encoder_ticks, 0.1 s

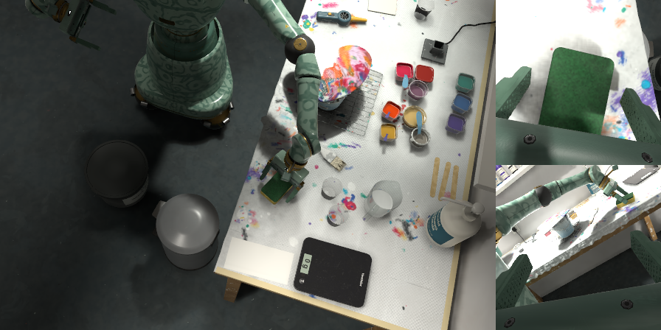R joints 29 33 -5 133 -95 77 -38, 402 -92 1029, 7 99 -7, 94 -9 -33, 110. L joints 94 58 -97 44 -78 66 -67, 640 552 812, 43 -21 -88, -41 -91 1, 100. Torso joints 220. Camera 1225 527 2380, -37 -5 -93, -30 95 7
2376,2428,1993,3561,968,2927,1614,110,3114,2713,950,2543,1158,2795,1287,100,220

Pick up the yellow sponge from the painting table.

2375,2428,1994,3561,968,2927,1614,110,3094,2699,957,2522,1169,2785,1276,100,220
